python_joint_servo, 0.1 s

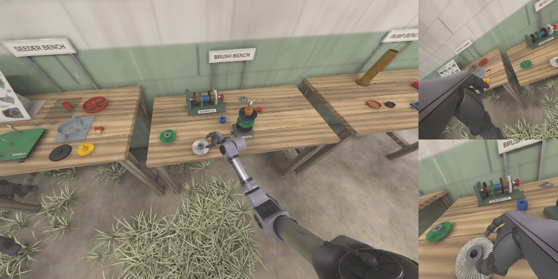R joints 19 6 82 24 -49 44, 653 -246 70, 33 67 -67, 85 -51 -9, 32, tips 15 13 125, 23 78 125, 5 43 74, -11 40 66, -27 38 59. L joints 0 142 119 -62 34 -148, 431 291 461, 0 0 -100, -100 0 0, 96, tips 15 12 123, 26 -105 124, 5 -106 125, -16 -106 122, -40 -102 103. Torso joints 419. Base. Head -27 55. Camera 224 -33 781, 51 -26 -82, -46 -89 0
right.servo_j([0.336, 0.113, 1.425, 0.423, -0.862, 0.764])
right.gripper.move(0.032)
right.move_thumb(0.015, 0.013, 0.125)
right.move_index(0.023, 0.078, 0.125)
right.move_middle(0.005, 0.043, 0.074)
right.move_ring(-0.011, 0.040, 0.066)
right.move_little(-0.027, 0.038, 0.059)
left.servo_j([0.007, 2.477, 2.079, -1.086, 0.594, -2.575])
left.gripper.move(0.096)
left.move_thumb(0.015, 0.012, 0.123)
left.move_index(0.026, -0.105, 0.124)
left.move_middle(0.005, -0.106, 0.125)
left.move_ring(-0.016, -0.106, 0.122)
left.move_little(-0.040, -0.102, 0.103)
torso.move(0.419)
base.move(0.000, 0.000, 0.000)
head.move(-0.479, 0.959)

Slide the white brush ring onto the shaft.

right.servo_j([0.372, 0.052, 1.307, 0.392, -0.787, 0.720])
right.move_thumb(0.015, 0.014, 0.125)
right.move_index(0.023, 0.079, 0.125)
right.move_middle(0.005, 0.044, 0.074)
right.move_ring(-0.011, 0.040, 0.065)
right.move_little(-0.027, 0.038, 0.060)
left.servo_j([0.007, 2.477, 2.080, -1.086, 0.593, -2.574])
